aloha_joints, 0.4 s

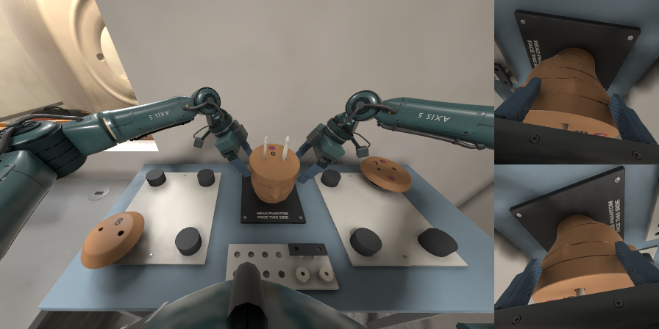R joints 105 51 -105 99 -63 63 -43, 486 -158 139, 5 48 -88, -99 11 0, 97. L joints 90 25 -86 82 -70 70 -43, 509 -2 136, -6 -50 -86, 99 -11 0, 90. Torso joints 330. Base. Head 0 40. Camera 114 0 459, 76 0 -64, 0 -100 0
[1.569, 0.435, -1.507, 1.423, -1.228, 1.229, -0.747, 0.82, 1.825, 0.896, -1.833, 1.728, -1.092, 1.099, -0.756, 0.88, 0.330, 0.000, 0.000, 0.000, 0.001, 0.701]

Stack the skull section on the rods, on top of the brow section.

[1.653, 0.433, -1.469, 1.396, -1.184, 1.317, -0.713, 0.88, 1.930, 0.900, -1.821, 1.683, -1.021, 1.217, -0.776, 0.88, 0.329, 0.000, 0.000, 0.000, 0.001, 0.700]
